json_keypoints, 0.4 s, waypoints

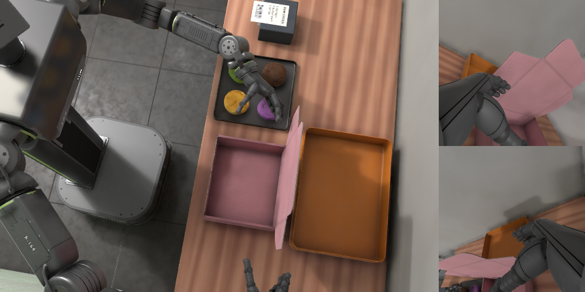R 665 -294 347, -5 95 -32, 92 -8 -39, 81, tips 13 -10 103, 18 89 104, 3 90 105, -11 90 102, -24 88 86. L 580 100 191, 7 -99 -14, -99 -8 10, 81, tips 12 18 100, 18 -92 102, 3 -93 103, -11 -94 101, -23 -90 85. Base. Camera 564 -309 1284, -6 26 -96, 97 23 0
{"right": {"points": [670.4, -407.2, 385.1, 618.6, -289.4, 366.5, 710.9, -297.8, 327.4], "thumb": [12.6, -10.4, 103.3], "index": [17.7, 89.0, 104.3], "middle": [3.3, 89.7, 105.3], "ring": [-10.5, 89.9, 102.2], "little": [-23.6, 87.9, 85.7]}, "left": {"points": [571.8, 218.2, 207.6, 530.1, 95.5, 196.1, 629.9, 103.8, 186.4], "thumb": [12.3, 17.7, 99.5], "index": [17.6, -92.1, 102.0], "middle": [3.3, -93.1, 102.8], "ring": [-10.6, -93.9, 100.6], "little": [-23.2, -89.5, 84.6]}, "base": [0.0, 0.0, 0.000]}

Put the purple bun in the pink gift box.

{"right": {"points": [670.5, -407.1, 385.0, 618.6, -289.2, 366.5, 710.9, -297.7, 327.4], "thumb": [12.5, -10.3, 103.3], "index": [17.8, 89.0, 104.3], "ring": [-10.6, 89.9, 102.2]}, "left": {"points": [565.7, 255.2, 192.4, 539.9, 138.6, 140.6, 638.2, 160.0, 141.4], "thumb": [12.3, 15.4, 100.7], "index": [17.5, -92.5, 102.7], "middle": [3.3, -92.7, 103.8], "ring": [-10.6, -93.8, 100.6], "little": [-23.3, -90.9, 83.6]}, "base": [0.1, 0.0, 0.000]}
